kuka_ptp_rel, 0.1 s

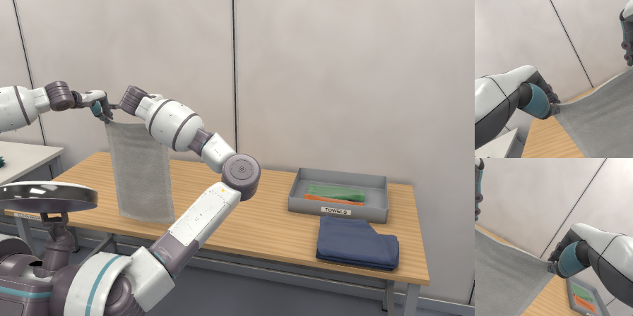R joints 153 31 -74 101 57 -90 66, 798 -14 1298, 47 3 -88, 88 -1 47, 0, tips 22 46 154, 29 64 155, 6 63 154. L joints 12 132 54 105 81 -52 61, 797 213 1301, 47 -7 -88, -88 1 -47, 0, tips 22 -47 154, 31 -64 155, 6 -61 154. Torso joints 253. Base. Camera -588 -736 1799, 88 26 -40, 27 -96 -2

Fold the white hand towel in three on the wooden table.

R: GRIP(0.5)
